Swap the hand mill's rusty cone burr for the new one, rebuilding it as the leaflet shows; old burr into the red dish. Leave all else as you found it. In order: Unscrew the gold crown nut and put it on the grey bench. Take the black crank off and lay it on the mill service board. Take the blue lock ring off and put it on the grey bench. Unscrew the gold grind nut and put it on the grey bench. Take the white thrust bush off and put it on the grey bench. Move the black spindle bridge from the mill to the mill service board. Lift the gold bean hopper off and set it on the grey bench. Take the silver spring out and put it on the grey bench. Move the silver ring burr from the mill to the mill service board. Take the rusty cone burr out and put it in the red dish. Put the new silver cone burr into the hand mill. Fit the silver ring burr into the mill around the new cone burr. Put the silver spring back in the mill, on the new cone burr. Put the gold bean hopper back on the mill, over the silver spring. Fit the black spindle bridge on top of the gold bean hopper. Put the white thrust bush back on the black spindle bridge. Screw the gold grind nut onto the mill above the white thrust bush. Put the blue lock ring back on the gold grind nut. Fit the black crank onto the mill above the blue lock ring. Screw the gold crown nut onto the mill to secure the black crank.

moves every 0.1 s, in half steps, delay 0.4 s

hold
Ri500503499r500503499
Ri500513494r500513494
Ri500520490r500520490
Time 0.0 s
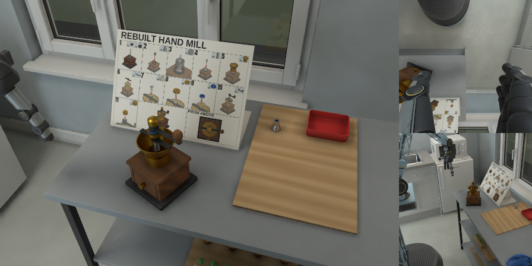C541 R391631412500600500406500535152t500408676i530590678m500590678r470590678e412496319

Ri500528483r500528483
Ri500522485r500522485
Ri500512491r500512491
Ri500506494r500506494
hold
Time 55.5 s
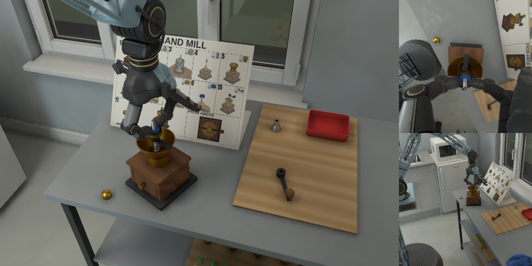C541 R469644419500600500566500575021t500477658i530621661m500521660r470619662e428505336

Rt500502498i500499500m500495498r500501499
Rt500503498i500498502m500494498r500498501
Rt500504498i500497502m500494497r500495504
Rt500505498i500497502m500493497r500492506
Ri500496503m500492497r500492506
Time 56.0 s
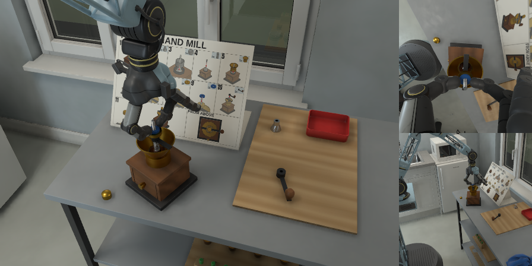C541 R469644420500600500566500575018t500478658i530620661m500519660r470620661e428505336

Ri500498501r500492506
Ri500499500r500492505
Rr500492505
hold
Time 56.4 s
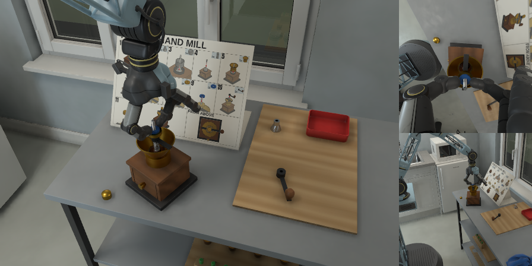C541 R469644420500600500566500575018t500477658i530612667m500519660r470616664e428505336

R500500500i500504498m500492496r500495503
R500498500
R500496500
R500494500
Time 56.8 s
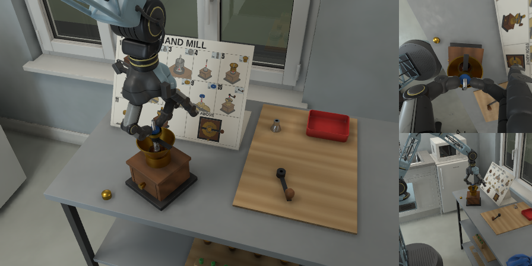C541 R469644420500600500566500575018t500477658i530604673m500519660r470606671e428505336

R500492500i500499500r500498501
R500488500
R500478500i500498501
R502466499i500495503r500499500
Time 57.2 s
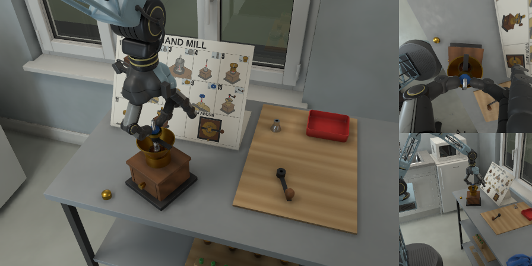C541 R469643420500600500566500575018t500477658i530607671m500519660r470602674e428505336

R502458499
R499456498r500498500
R488460505r500497501
R471470512500496500500r500496502
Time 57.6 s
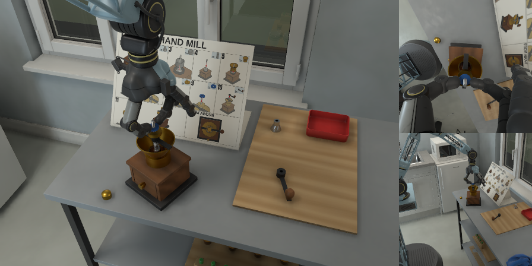C541 R469641420500600500566500575018t500477658i530606671m500519660r470600674e428505335

R451494520500492500500
R432528528498490501500
R425556529498488501500
R428574529500488500500
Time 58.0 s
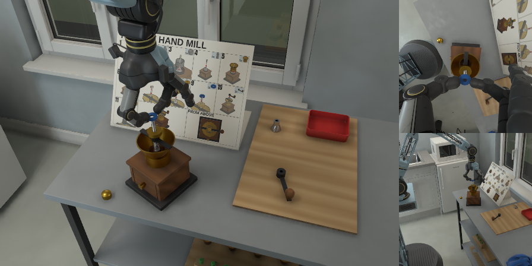C541 R469633420500600500566500575018t500477658i530602674m500519660r470597675e427502330

R437578524500488500500
R443584522500488500500
R451590520501488502500
R458594515503490500500
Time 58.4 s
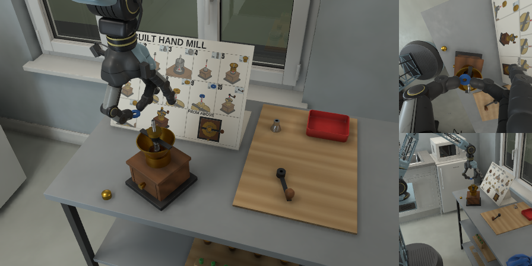C541 R457636425500600500561500579018t500477658i530601674m500519660r470595677e423504334

R463596512503490500500
R471600512502488499500
R479598509500488500500
R487590506501490502500
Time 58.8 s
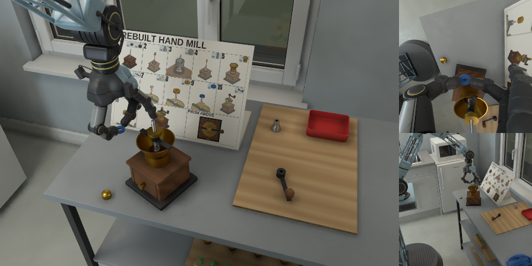C541 R445653429500600499554501584018t500477658i530601674m500519660r470595677e421510344

R493574501503492500500
R497558500503494500500
R497542500506496498500
R499532498513498494500
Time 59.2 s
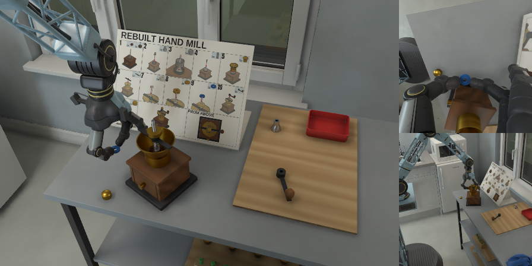C541 R439673432500600499547501588018t500477658i530601674m500519660r470595677e420519355

R497524497518500493500
R497516497513500494500
R502512499507500496500
R502510499
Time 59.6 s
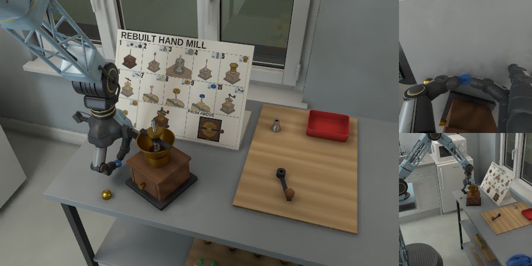C541 R438686432500600500543499590018t500477658i530601674m500519660r470595677e422525362

R502508499502500499500
hold
hold
hold
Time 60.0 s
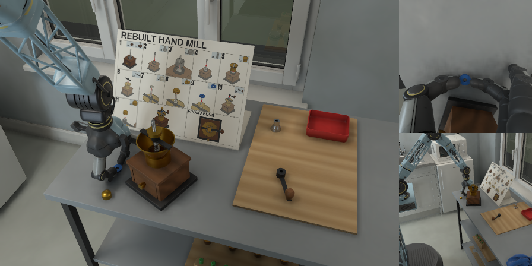C541 R438690432504599509543490590018t500477658i530601674m500519660r470595677e419525362

R500502500t500503499m500496499
Rt500500501m500499500
Rt500499500m500501500
hold
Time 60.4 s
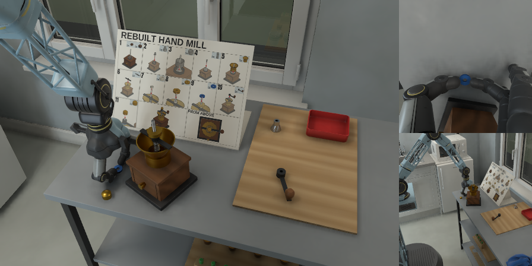C541 R438690432505599510542488590018t500477658i530601674m500519660r470595676e419525362

Rt500498500m500502500
Rt500497500m500502500
Rt500494500m500505500
Rt500498500m500501500
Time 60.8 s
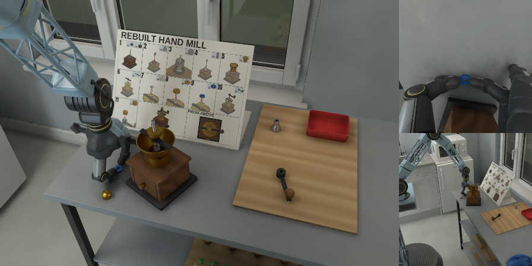C541 R438690432505599510542488590018t500477658i530601674m500519660r470595676e418525362

R500498500497500503500t500495500m500503500
R500494500494500505500t500492501i500510493m500505500r500510495
R501488502488500507500t500495500i500517489r500522487
R503484503482500510500t500498500i500518487r500522486
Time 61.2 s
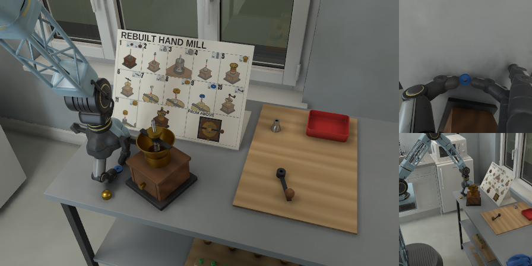C541 R438690432505599510542488590023t500475658i530601674m500521660r470595676e418525362

R503472503485502507500i500513490r500517488
R501458502493504504500t500501500i500505496r500511491
R499434498498510501500i500509492
R502416499500518500500i500505496
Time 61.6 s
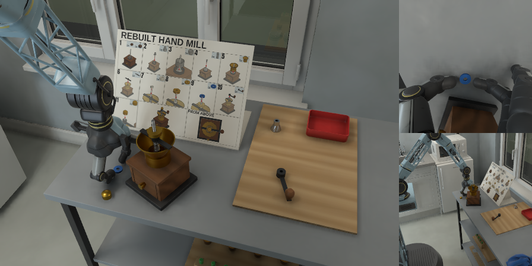C541 R438689432503600507543492590034t500469658i530609669m500526660r470604672e420525362

R503400497498530501500i500504496r500502498
R504392499498538501500
R506386498498550501500i500502498
R509386495499558498500e464458447
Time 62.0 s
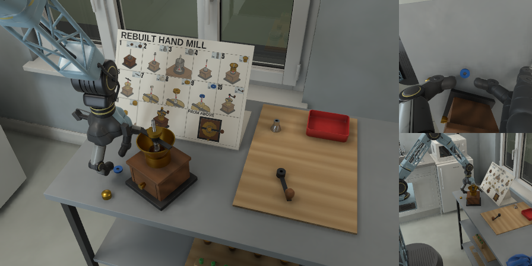C541 R438681432500600501546499589035t500469658i530620661m500528660r470623659e421523359

R512386495499566498500e462462448
R513388494498572501500
R518390493498578501500
R522392492498584501500
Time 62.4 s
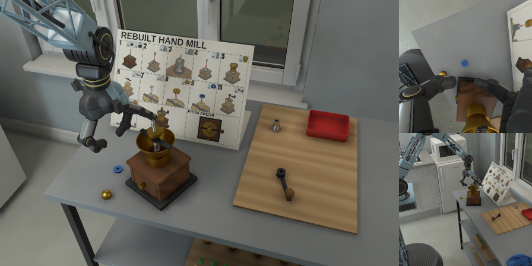C541 R439660432499600501567500574035t500469658i530624658m500528660r470624657e417513348

R525400489497586500500
R531408487497586500500
R541420484497586500500
R548428483498586501500
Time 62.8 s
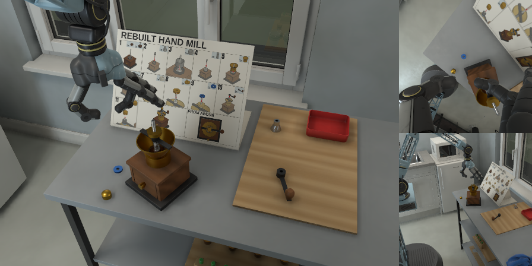C541 R441637430500600501594500534035t500469658i530625657m500528660r470625657e411505337

R557452478498586501500
R566478473499586498500
R566510473499586498500
R560532476500584500500
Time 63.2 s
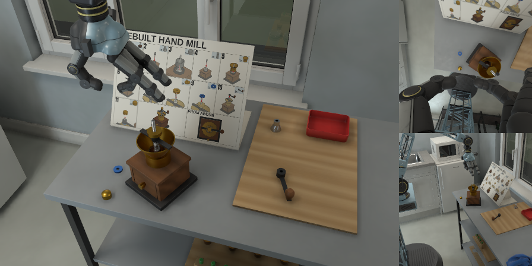C541 R447618428500600500597500474035t500469658i530625657m500528660r470625657e408501329

R550550479498584501500
R541558484500584500500
R529556488499578498500e479524541
R519550492499566498500e477524538
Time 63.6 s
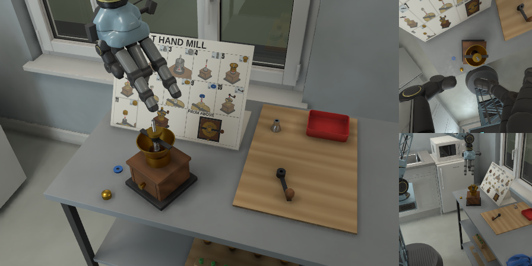C541 R459613423500600500565500424035t500469658i530625657m500528660r470625657e408500328

R512538495500550500500
R506528498500536500500
R503520497500520500500
R499520498
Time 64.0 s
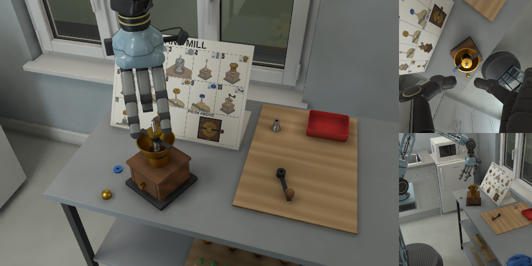C541 R468623419500600500512500401035t500469658i530625657m500528660r470625657e406504335

R500516500
R500508500
R500502500
hold
